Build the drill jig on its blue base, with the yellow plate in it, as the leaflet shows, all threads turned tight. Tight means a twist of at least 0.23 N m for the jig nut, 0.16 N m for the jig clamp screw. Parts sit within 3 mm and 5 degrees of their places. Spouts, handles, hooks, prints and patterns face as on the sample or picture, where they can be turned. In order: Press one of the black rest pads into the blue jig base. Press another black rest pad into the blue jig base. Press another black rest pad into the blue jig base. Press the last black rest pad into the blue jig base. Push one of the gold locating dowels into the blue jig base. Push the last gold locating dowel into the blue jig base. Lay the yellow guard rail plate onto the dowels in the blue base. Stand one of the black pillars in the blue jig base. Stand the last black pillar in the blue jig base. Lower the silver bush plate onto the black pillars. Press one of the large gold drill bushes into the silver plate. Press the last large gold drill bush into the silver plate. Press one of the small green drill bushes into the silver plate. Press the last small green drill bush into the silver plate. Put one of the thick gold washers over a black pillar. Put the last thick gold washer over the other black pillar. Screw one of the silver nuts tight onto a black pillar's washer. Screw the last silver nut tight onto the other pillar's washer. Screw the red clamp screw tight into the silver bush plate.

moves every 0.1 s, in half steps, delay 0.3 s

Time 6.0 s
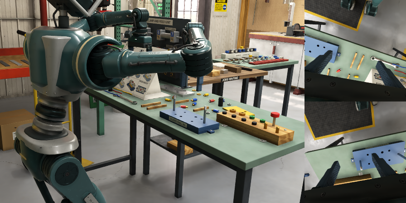C516 R541576572500600500441500581076e535536498 L486565632500600500433500574110e427520674

R565546517501522499500 L408520549499490501500e397516532
R553538515500518500500 L407520551501488501500e392518525
R536526511499512499500 L407522551501490501500e392524516
R523516507500508497500 L405522552500490503500
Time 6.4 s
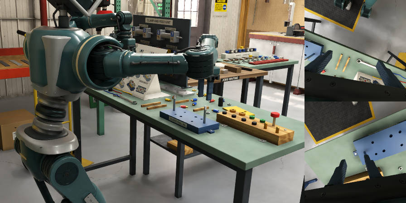C516 R556587577499600500456500590040e538539504 L467569643501600500427501569110e408524684

R510506504501504499500 L407520551499490501500
L407520551500490500500
L407520551501490501500
L408520549500490503500
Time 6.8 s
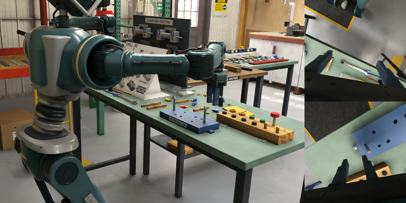C516 R563592579500600500464500593035e539540508 L448574653500600500422500563110e384529687

L408520549499490501500
L409520551500490500500
L419518546501492501500
L431516538501492501500
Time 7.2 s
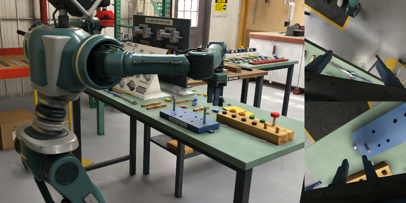C516 R563592579500600500464500593035e539541508 L428578664500600500418500557110e360537683

L452512527
L470506516500496500500
L486502506
hold
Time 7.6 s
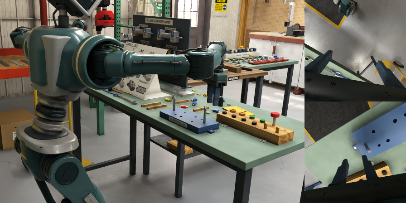C516 R563592579500600500464500593035e539541508 L412582673501600500415501552110e340544673

hold
hold
B507503498
B518509495
B532516491
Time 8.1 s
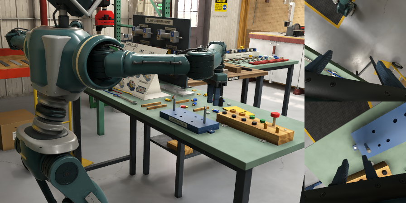C516 R563592579500600500464500593035e539541508 L410582674501600500414501551110e336545669

L503504505499500502500 B543522488
L502502504 B552526486
B555528485
B556528485
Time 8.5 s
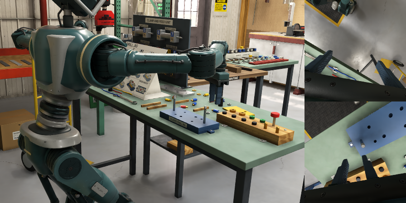C516 R567591585500600500466500594035e541541513 L415582683501600500415500553110e340545677

B553527486
B546523488
B536518490
B524512493
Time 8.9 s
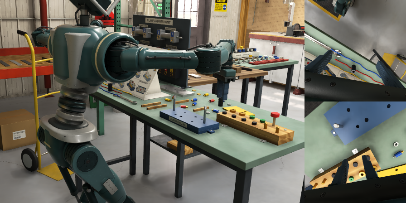C516 R578592603500600500470500595035e548541531 L431582707500600500417500556110e355545704

B511505497
hold
hold
hold
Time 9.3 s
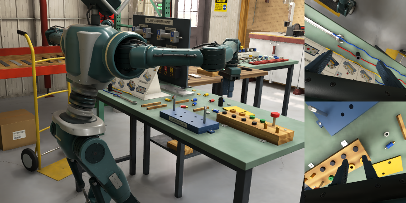C516 R585592613500600500472500596035e554541544 L441582721500600499419500558110e367545722

hold
hold
hold
E499500
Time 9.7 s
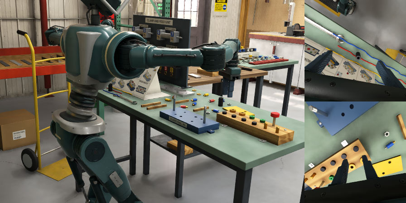C516 R585592613500600500472500596035e555541544 L440582720500600500419500558110e367545722

E483499
E455498
E424496
E403496
E403496
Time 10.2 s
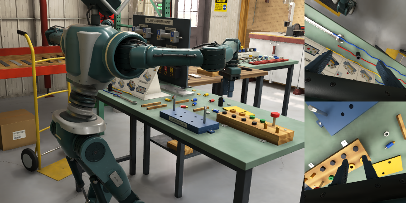C516 R585592613500600500472500596035e555541544 L440582720500600500419500558110e367545723

E425497
hold
hold
hold
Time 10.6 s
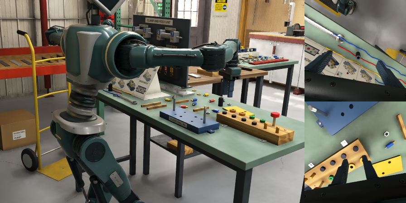C516 R585592613500600500472500596035e555541544 L440582720500600500419500558110e367545723

hold
hold
hold
hold
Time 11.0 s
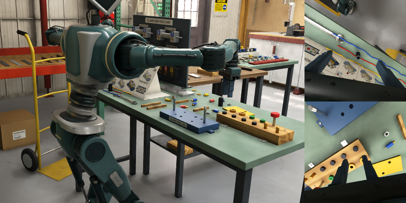C516 R585592613500600500472500596035e555541544 L440582720500600500419500558110e367545723

R502506502
R502516502
R502532502
R500546500
R500554500
R498552498
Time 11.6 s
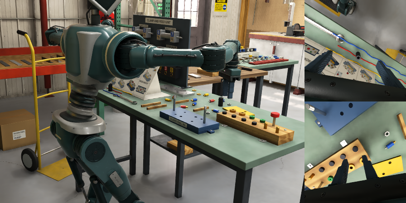C516 R585594613500600500472500596035e555541544 L440582720500600500419500558110e367545723

R500540500
R500524500
R500512500
hold
